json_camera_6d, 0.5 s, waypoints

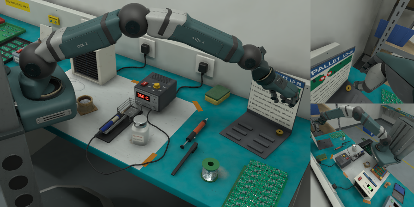R 427 -4 1276, 21 53 82, 85 31 -42, 19, tips 15 23 124, 15 70 125, 6 44 74. Base. Camera 917, 0 -80 -60
{"arm": {"position": [0.427, -0.004, 1.276], "rotation": [0.483, -0.785, 0.388, 0.850, 0.314, -0.423], "gripper": 0.019, "thumb": [0.015, 0.023, 0.124], "index": [0.015, 0.070, 0.125], "middle": [0.006, 0.044, 0.074]}, "base": [0.000, 0.000, 0.000]}

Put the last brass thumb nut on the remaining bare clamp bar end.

{"arm": {"position": [0.430, 0.026, 1.298], "rotation": [0.483, -0.785, 0.388, 0.850, 0.314, -0.423], "gripper": 0.019, "thumb": [0.015, 0.023, 0.124], "index": [0.015, 0.070, 0.125], "middle": [0.006, 0.044, 0.074]}, "base": [0.000, 0.000, 0.000]}
